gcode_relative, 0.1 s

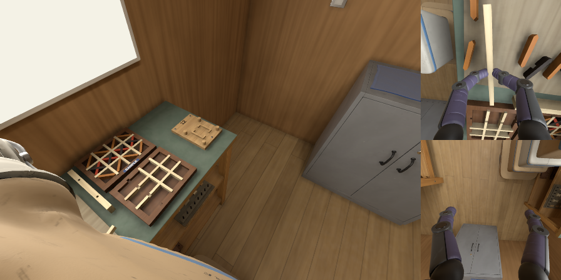R 263 -375 343, 0 0 -100, 0 100 0, 126, tips 0 -74 146, 0 74 147. L -8 390 62, 0 -1 -100, -15 99 -1, 3, tips 0 9 144, 0 -10 146. Base. Head 31 49. Camera 79 41 691, 56 34 -75, 52 -85 0

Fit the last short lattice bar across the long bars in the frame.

T2 G91 G1 X11.6 Y2.2 Z0.4 A-0.1 B0.2 C4.0 S0.0
